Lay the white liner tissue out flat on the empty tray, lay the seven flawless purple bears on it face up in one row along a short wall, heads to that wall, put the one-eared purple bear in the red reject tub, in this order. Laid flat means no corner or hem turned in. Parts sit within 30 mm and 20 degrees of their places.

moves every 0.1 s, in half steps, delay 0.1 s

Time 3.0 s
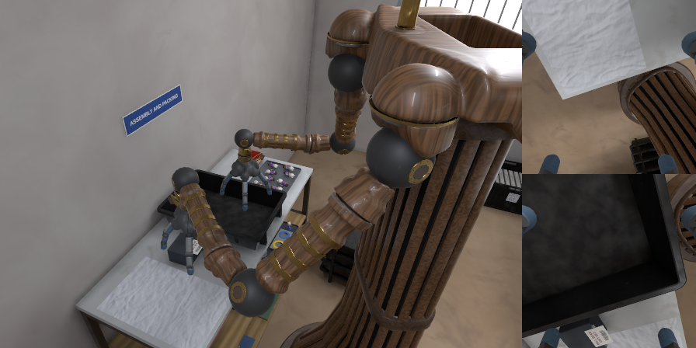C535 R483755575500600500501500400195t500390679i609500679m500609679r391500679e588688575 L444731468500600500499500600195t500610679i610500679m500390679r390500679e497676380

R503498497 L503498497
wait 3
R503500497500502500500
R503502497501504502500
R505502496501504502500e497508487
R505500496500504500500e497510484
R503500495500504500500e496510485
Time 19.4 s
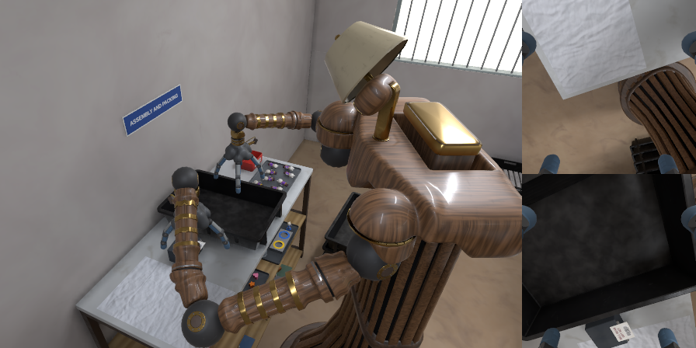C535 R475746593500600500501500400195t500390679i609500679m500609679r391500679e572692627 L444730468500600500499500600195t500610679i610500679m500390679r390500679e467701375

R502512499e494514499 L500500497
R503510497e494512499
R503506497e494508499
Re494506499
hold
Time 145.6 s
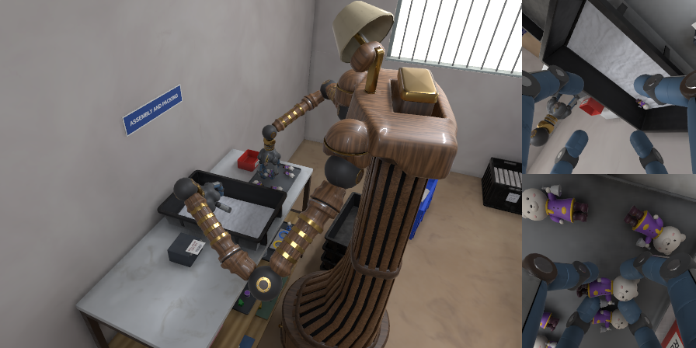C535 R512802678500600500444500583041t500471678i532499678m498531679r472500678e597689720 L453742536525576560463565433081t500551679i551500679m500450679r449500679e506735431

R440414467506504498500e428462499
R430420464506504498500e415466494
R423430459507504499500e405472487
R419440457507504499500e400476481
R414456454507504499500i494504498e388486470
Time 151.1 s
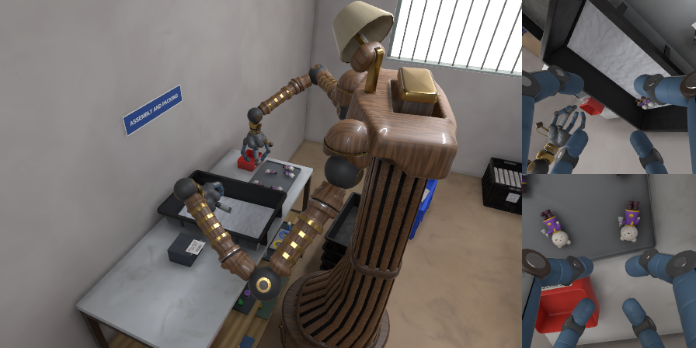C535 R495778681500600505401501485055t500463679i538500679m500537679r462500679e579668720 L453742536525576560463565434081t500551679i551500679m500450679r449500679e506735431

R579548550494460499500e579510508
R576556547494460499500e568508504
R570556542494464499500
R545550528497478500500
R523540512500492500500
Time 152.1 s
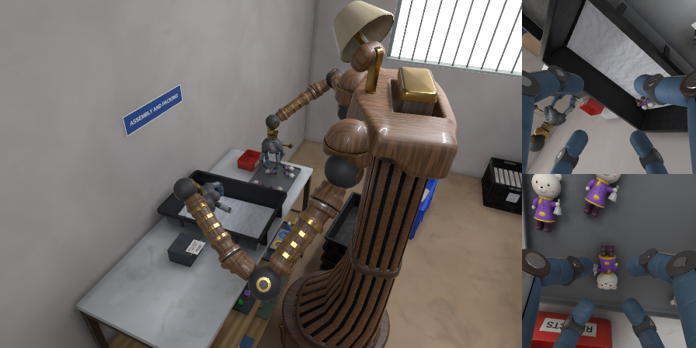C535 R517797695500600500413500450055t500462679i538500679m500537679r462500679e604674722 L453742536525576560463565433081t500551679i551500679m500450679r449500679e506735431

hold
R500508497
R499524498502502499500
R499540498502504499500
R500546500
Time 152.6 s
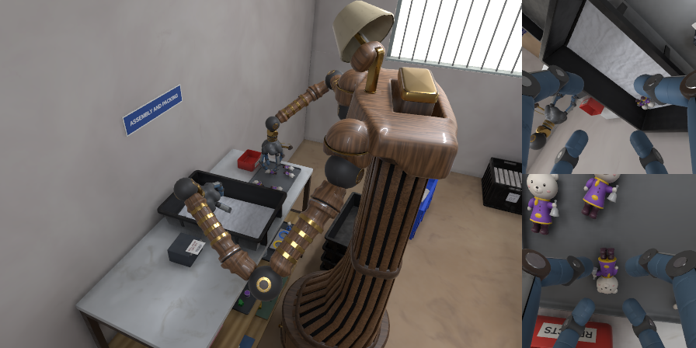C535 R517801694500600500413500451055t500462679i538500679m500537679r462500679e603676721 L453742536525576560463565433081t500551679i551500679m500450679r449500679e506735431

R502540499
R502528499e489516499
R502518499
R502506499
hold
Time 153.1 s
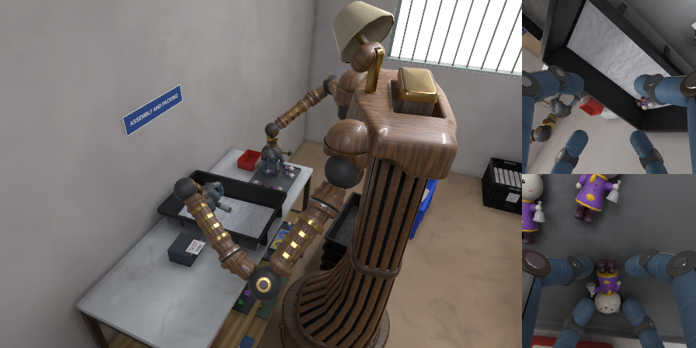C535 R517810695500600500412500452055t500462679i538500679m500537679r462500679e601683721 L453742536525576560463565433081t500551679i551500679m500450679r449500679e505735431

Rt500504500i497500500m500498501r504500500
Rt500509500i491500500m500492501r509500500
Rt500513500i488500500m500488500r513500500
Rt500513500i487500500m500487500r513500500
Rt500501499i496500499m499496498r503501498
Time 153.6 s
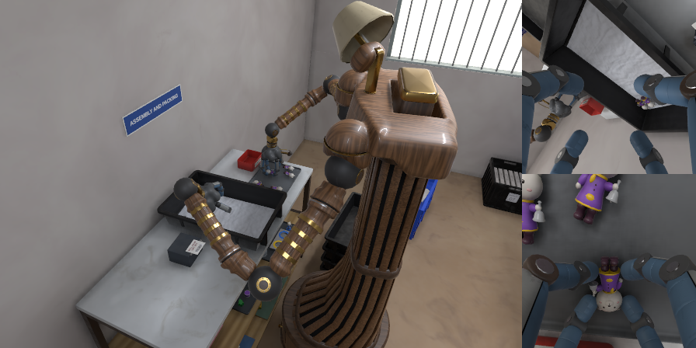C535 R517809695500600500412500452040t500472680i530500680m501532680r469498680e601683721 L453742536525576560463565433081t500551679i551500679m500450679r449500679e505735431

Rt500502497i495499496m498492495r507502495
hold
Rt500502498i497499497m498494497r505503497
hold
hold
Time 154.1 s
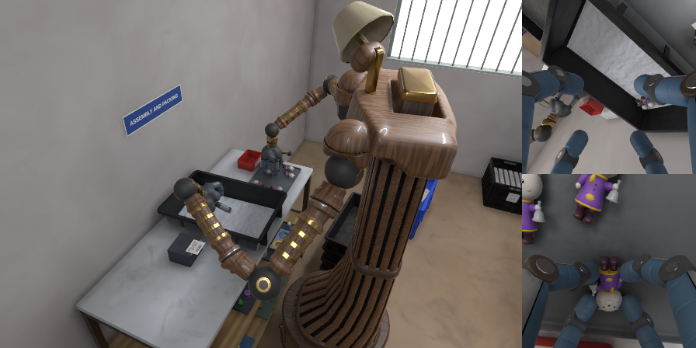C535 R517810695500600500412500452040t500472678i529500678m502531679r469498679e601683721 L453742536525576560463565433081t500551679i551500679m500450679r449500679e505735431

hold
R500472497m497493497r506504497
R495444494t500503499i496500498r507504497
R479424484503500500500
R463416470e460456501
R448416457504500499500i496499499e438456499
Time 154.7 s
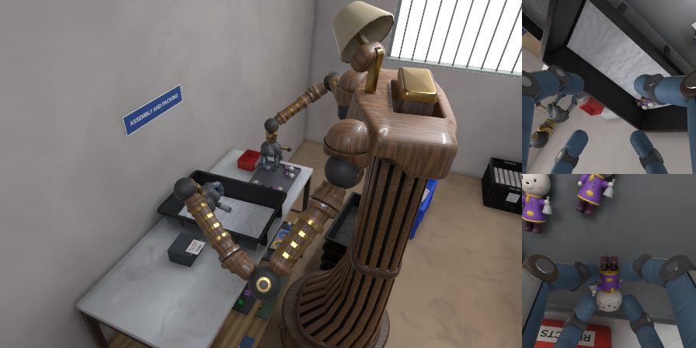C535 R515799693500600501412500452040t500472678i529500678m501531679r469498679e601677721 L454742536525576560462565433081t500551679i551500679m500450679r449500679e505735431

R438422452506502498500e425462496
R433432449506502498500e417472493
R430440446504500499500e412478486
R424454441504500499500e402488481
R417468438504500499500e391496473
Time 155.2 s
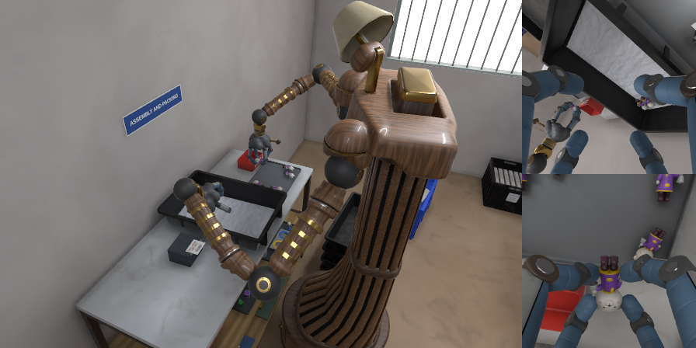C535 R497780681501600506412504453040t500472678i529500678m502531679r469498679e582667720 L453742536525576560463565433081t500551679i551500679m500450679r449500679e506735431

R416484437504500499500e388504467
R414492435506502501500e388514460
R414498435506502501500e390516453
R416500434506500501500e393514447
R414498435506500501500i496498498m496492497r506505498
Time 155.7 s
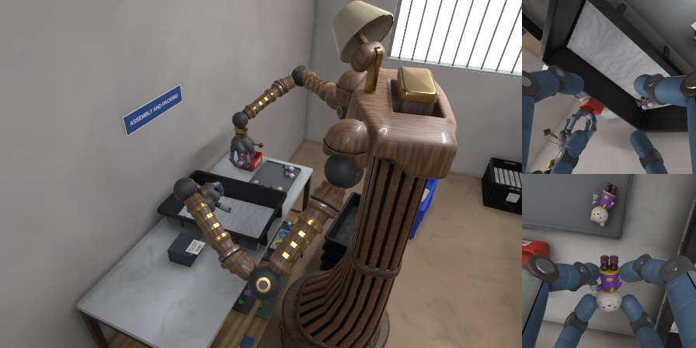C535 R474776664503599511411507454040t500472678i529500678m501531679r469498679e553667711 L453742536525576560463564433081t500551679i551500679m500450679r449500679e506735431

R414496435506500501500
R414498435506500501500
R414500435506500501500e408516425
R414506435506500501500e411514418
R419514437506500501500e414520413
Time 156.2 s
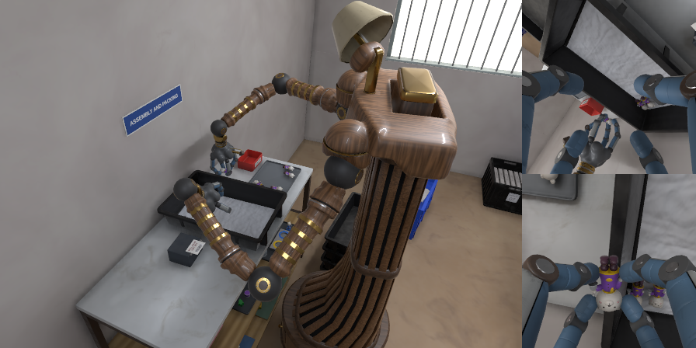C535 R449776647504599515411511455040t500472678i529500678m501531679r469498679e527671694 L453742536525576560463565433081t500551679i551500679m500450679r449500679e506734431

R421530440507502502500e422534409
R422540445507502502500e432540406
R430554448506500501500e439548402
R437566453504500502500e445556400
R440576458505500503500e451562395
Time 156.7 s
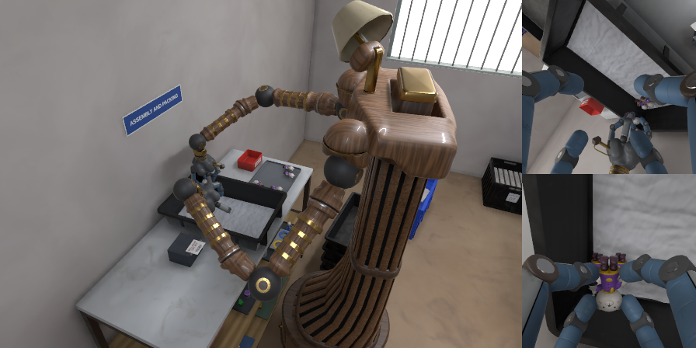C535 R427785631506598521411515457040t500472678i529500678m501531679r469498679e507680669 L453742535525576560462565433081t500551679i551500679m500450679r449500679e506735431

R446576464507500502500e461562391
R469574484e480558421
R491566505e499548460
R503548516e503534482
R506532513t500502499i498499499m497494497r505504498
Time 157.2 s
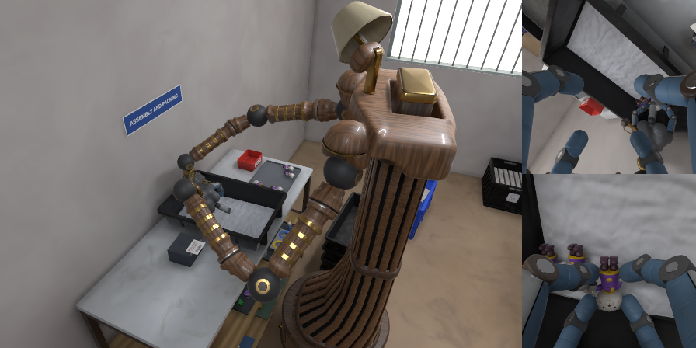C535 R416805624507597524411517458040t500472678i529500678m501531679r469498679e499694647 L453742535525576560463565434081t500551679i551500679m500450679r449500679e506735431

R505514506t500501500i499500500m499498500r502501500
R504504502t500499500i501500500m500501500r499500500
Rt500498500i501500500r499500500
Rt500498500i502500500m500502500r498501500
Rt500497500i503500500m500503500r497501500
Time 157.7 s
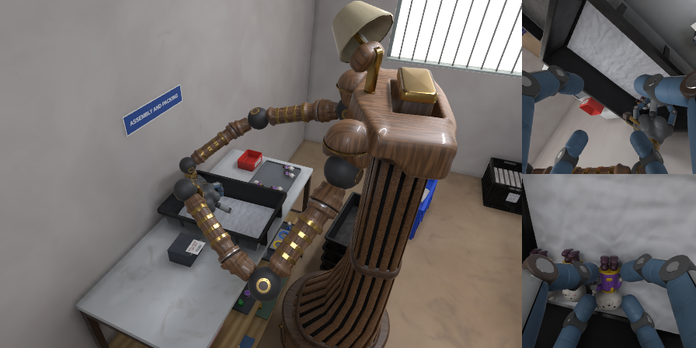C535 R416809625506597524411516458042t500471679i530501678m502532679r468497679e499697647 L453742535525576560463565434081t500551679i551500679m500450679r449500679e506735431

Rt500496500i504500500m500505500r496501500
Rt500497500i502500500m499505500
Rm499505501r499500500
Rm499504501
Rm500504501
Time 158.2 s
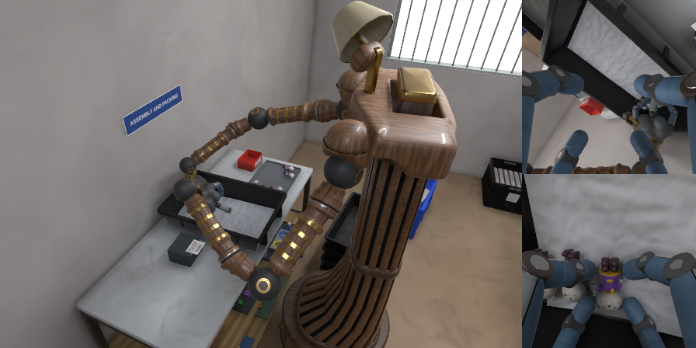C535 R416809625506597524411516458050t500467679i533501678m501536679r464498679e499697647 L453742535525576560463565434081t500551679i551500679m500450679r449500679e506735431

hold
hold
R503500500
R503486497
R505460493
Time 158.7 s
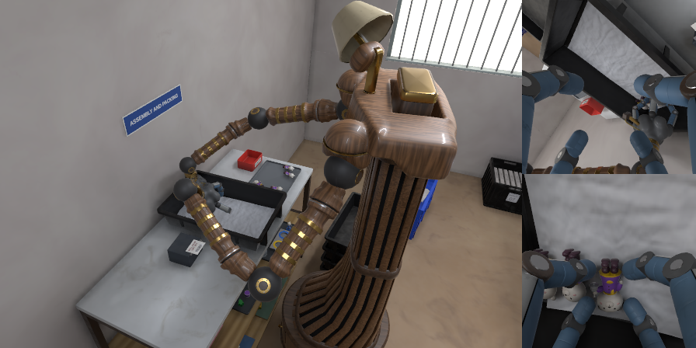C535 R416809625505597524411516458051t500467679i533501678m501537679r465498679e499697647 L453742535525576560463565434081t500551679i551500679m500450679r449500679e506735431

R516432497498502501500t500496500i503500500m500501500r498501500
R535414508495506504500i504499500m499499499e514444566
R554408526492508506500e534438596
R567414538489510506500e550446606
R578426545487512506500t500499500i501500501r499501500e560456606
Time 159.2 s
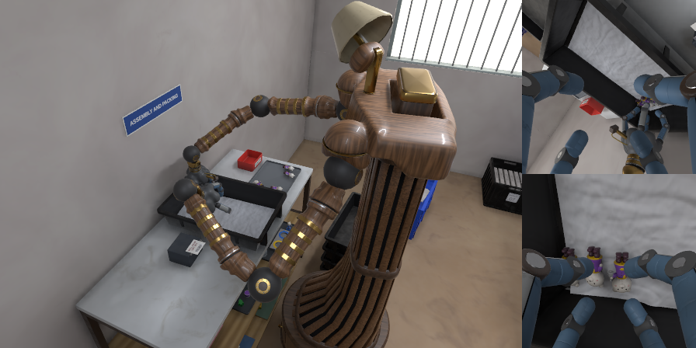C535 R422792626503598522409511460056t500463679i536500678m500539679r463499679e504684663 L453742535525576560463565434081t500551679i551500679m500450679r449500679e506735431

R585436547487512506500e571462604
R590450551487510506500e580474600
R595466554487512503500e588482593
R599482556487512503500e597494589
R601492558485512504500e602498582
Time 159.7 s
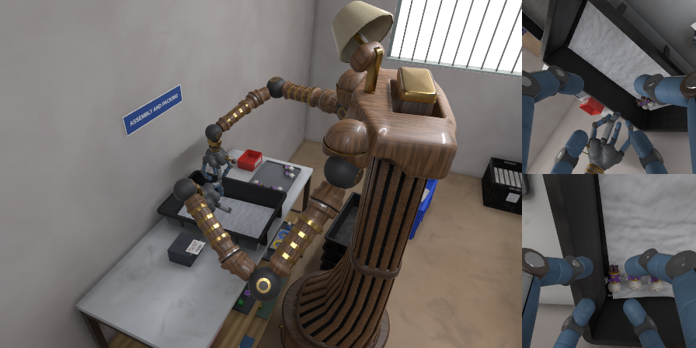C535 R445776638497599511405501469056t500462679i538500679m500538679r462500679e525673692 L453742535525576560463565434081t500551679i551500679m500450679r449500679e506735431

R602498559485512504500
R601502558487512503500
R599508556487510503500
R600520553487510503500e620518550
R595534551487512503500e617520540
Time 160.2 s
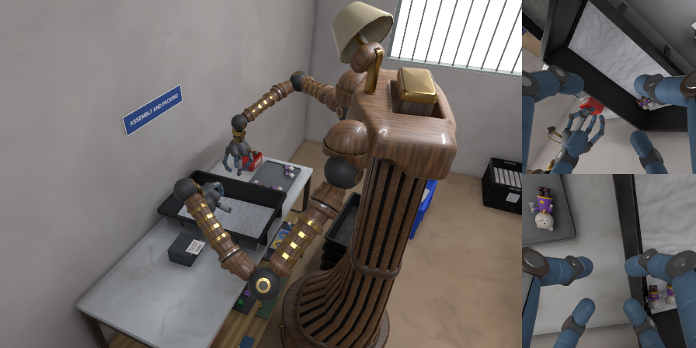C535 R471776653493600499402493479057t500462679i538500679m500538679r462500679e557674713 L453742536525576560463565434081t500551679i551500679m500450679r449500679e506735431

R589546549487512503500
R585556547487510503500
R581560543488510504500
R563556534490510503500
R537550517494506502500e540530499
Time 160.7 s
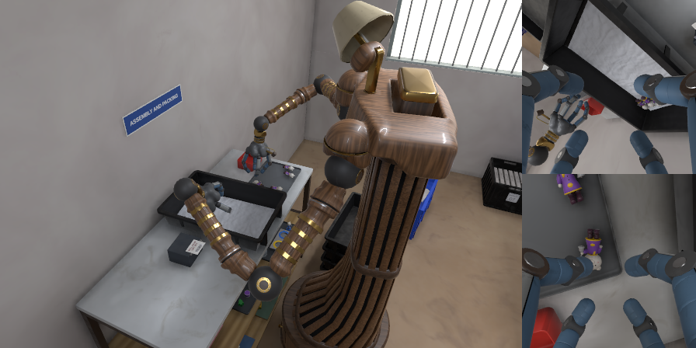C535 R495789666488599488401487491057t500462679i538500679m500538679r462500679e590683720 L453742536525576560463565434081t500551679i551500679m500450679r449500679e506735431

R517536505497502500500
hold
hold
hold
R502498499
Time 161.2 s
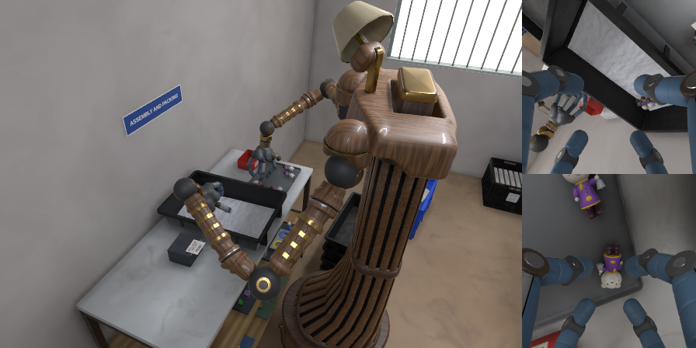C535 R500797669487598485401486494057t500462679i538500679m500538679r462500679e597688720 L453742536525576560463565433081t500551679i551500679m500450679r449500679e505735431

R499508496501502502500
R495524491501506502500
R493538488500508500500
R494544489
R495540491
